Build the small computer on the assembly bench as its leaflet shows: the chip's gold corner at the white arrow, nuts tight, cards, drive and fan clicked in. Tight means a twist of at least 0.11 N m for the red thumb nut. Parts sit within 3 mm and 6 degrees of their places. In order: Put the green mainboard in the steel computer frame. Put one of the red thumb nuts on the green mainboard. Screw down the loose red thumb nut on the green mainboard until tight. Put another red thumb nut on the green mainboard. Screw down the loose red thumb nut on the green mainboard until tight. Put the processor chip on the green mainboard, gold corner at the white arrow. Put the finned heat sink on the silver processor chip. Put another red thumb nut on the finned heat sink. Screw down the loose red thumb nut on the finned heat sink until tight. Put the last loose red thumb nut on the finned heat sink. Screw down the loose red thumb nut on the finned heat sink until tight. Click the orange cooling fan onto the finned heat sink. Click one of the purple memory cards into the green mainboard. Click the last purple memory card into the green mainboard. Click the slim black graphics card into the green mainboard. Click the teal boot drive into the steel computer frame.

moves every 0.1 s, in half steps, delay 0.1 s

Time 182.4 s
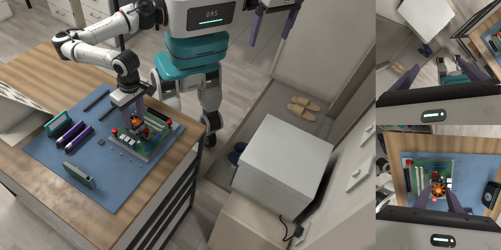C552 R464703405500600499439499420049e406654449 L582650463500600500407500462128e636608510

R501530506
R500516500
R500506500
hold
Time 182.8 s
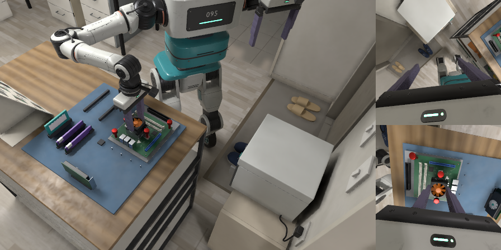C552 R464709408500600500446500416049e404655451 L582650463500600500407500463128e636608510

hold
hold
R500502500
R500506500
R501510497501498502500
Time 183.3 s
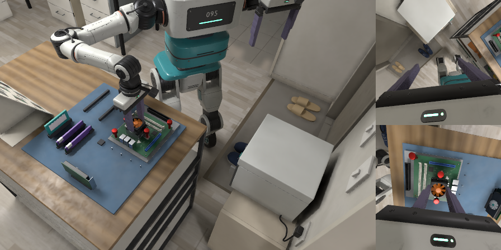C552 R464709408500600500446500416049e404655451 L582650463500600500407500463128e636608510

R501510497
R500510500500500500500
R498510501
R500510500
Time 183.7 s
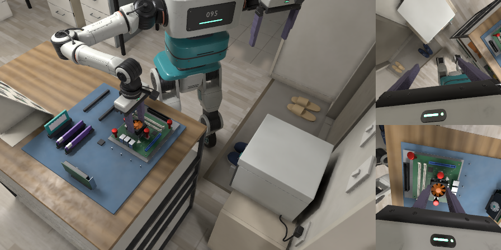C552 R464712407500600500446500416049e404655451 L582650463500600500407500462128e636608510

R500510500
R500510500
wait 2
R500504500
R500498500
